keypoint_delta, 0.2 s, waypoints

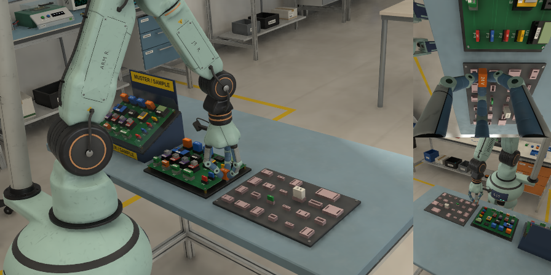R -11 669 1197, 1 100 0, 96 -1 28, 13, tips 0 -14 146, 13 8 146, -12 7 145. Base. Camera 740, -4 43 90, 100 9 0

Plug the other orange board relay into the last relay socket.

R496494555512500503487500496t500515492i482489488m517490489 B500500500
